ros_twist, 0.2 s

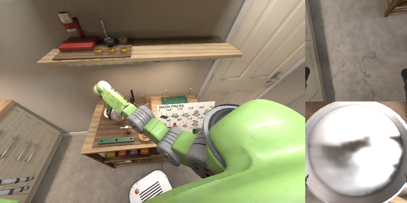R 612 -13 1025, -1 -12 -99, 2 -99 12, 126, tips 19 -78 144, 18 77 144, -18 75 145, -18 -76 144. L 422 540 1076, 27 6 -96, -49 -85 -19, 126, tips 18 74 147, 18 -74 147, -18 -74 147, -18 74 147. Base. Head -28 50. Camera 104 -33 1676, 57 -30 -77, -47 -88 0

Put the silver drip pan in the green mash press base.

right_twist: {linear: {x: 0.001, y: -0.272, z: 0.057}, angular: {x: -0.16, y: 0.12, z: -0.25}}
right_gripper: {position: 0.123}
right_thumb: {thumb_x: 0.000, thumb_y: 0.000, thumb_z: 0.000}
right_index: {index_x: 0.000, index_y: 0.000, index_z: 0.000}
right_middle: {middle_x: 0.000, middle_y: 0.000, middle_z: 0.000}
right_ring: {ring_x: 0.000, ring_y: 0.000, ring_z: 0.000}
left_twist: {linear: {x: -0.001, y: -0.002, z: 0.001}, angular: {x: 0.00, y: 0.00, z: 0.00}}
left_gripper: {position: 0.126}
left_thumb: {thumb_x: 0.000, thumb_y: 0.000, thumb_z: 0.000}
left_index: {index_x: 0.000, index_y: 0.000, index_z: 0.000}
left_middle: {middle_x: 0.000, middle_y: 0.000, middle_z: 0.000}
left_ring: {ring_x: 0.000, ring_y: 0.000, ring_z: 0.000}
cmd_vel: {linear: {x: 0.000, y: 0.000}, angular: {z: 0.00}}
head: {pan: 0.00, tilt: 0.00}
